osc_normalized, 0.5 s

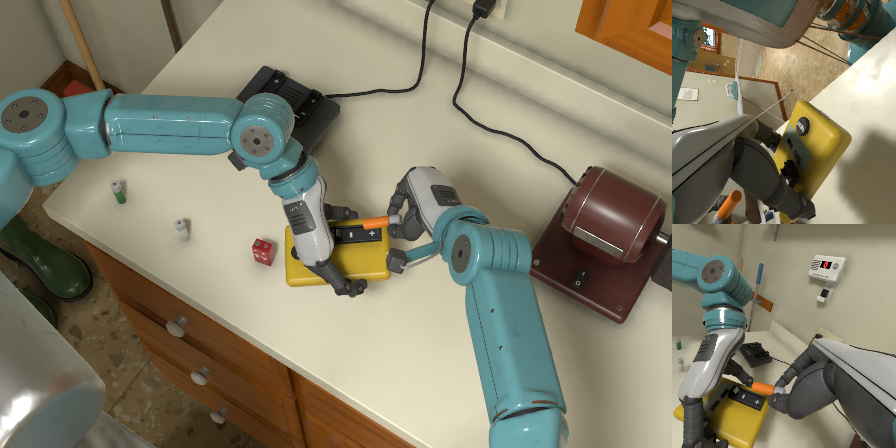R 543 -154 210, -11 42 -90, 84 53 15, 3, tips 15 33 124, 16 56 126, 7 45 62. L 507 -110 126, 42 -41 -81, 82 56 14, 83, tips 15 4 125, 21 -98 127, 4 -91 125. Camera 38 -444 1308, 37 28 -89, 55 -83 -3

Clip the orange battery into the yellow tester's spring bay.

[-0.036, 0.081, -0.089, 0.000, 0.000, 0.000, 1.00, 0.000, 0.000, 0.000, 0.000, 0.000, 0.000, 0.000, 0.000, 0.000, -0.003, -0.002, 0.014, 0.001, -0.007, -0.040, -0.41, 0.000, 0.000, 0.000, 0.000, 0.000, 0.000, 0.000, 0.000, 0.000]
